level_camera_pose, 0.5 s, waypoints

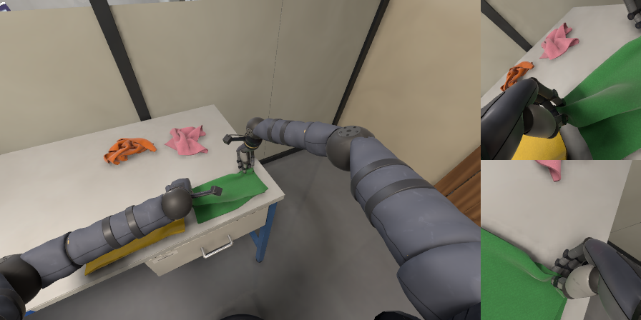R 17 601 544, 7 92 -37, -37 37 85, 2, tips 17 40 124, 24 58 126, 4 57 126, -12 51 122, -27 53 110. L -180 578 383, -5 99 14, 33 15 -93, 0, tips 16 -46 122, 23 -59 126, 4 -50 122, -13 -51 122, -28 -53 109. Base. Head -10 45. Camera 1428, 0 71 71, 100 0 0
R504650386507592463463537585002t500500500i500500500m500500500r500500500l500500500 L455645346495599514533515407000t500500500i500500500m500500500r500500500l500500500 B500500500 E500500

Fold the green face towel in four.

R504650386507593463463536586000t501530485i495482492m501491496 L455640346495599514532514406000t503476488i497521492m500501499r500499500
